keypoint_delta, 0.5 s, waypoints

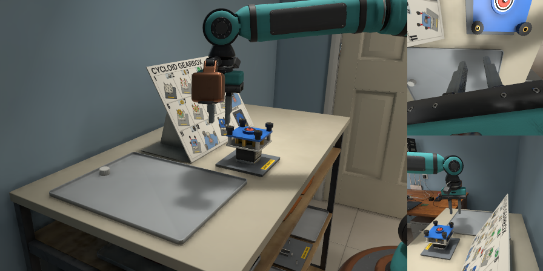R 40 247 864, 0 100 0, 96 0 -28, 31. Base. Camera 399, 0 32 95, 100 0 0

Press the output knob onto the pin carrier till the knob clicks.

R299549491495499467501500531 B500500500
